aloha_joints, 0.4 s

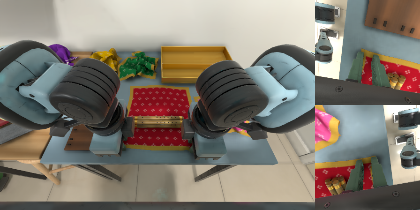R joints 121 32 -81 134 89 -97 12, 363 -96 13, 0 1 -100, -100 0 0, 16. L joints 124 32 -84 133 90 -95 11, 370 96 13, 1 -1 -100, 100 0 1, 17. Torso joints 216. Base. Head 0 54. Camera 244 0 363, 58 0 -81, 0 -100 0
[2.164, 0.560, -1.464, 2.319, 1.563, -1.659, 0.188, 0.15, 2.115, 0.553, -1.417, 2.332, 1.559, -1.701, 0.202, 0.15, 0.216, 0.000, 0.000, 0.000, 0.002, 0.950]

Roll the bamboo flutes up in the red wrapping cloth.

[2.160, 0.562, -1.466, 2.303, 1.556, -1.657, 0.169, 0.08, 2.112, 0.558, -1.419, 2.320, 1.550, -1.700, 0.184, 0.08, 0.216, 0.000, 0.000, 0.000, 0.001, 0.950]
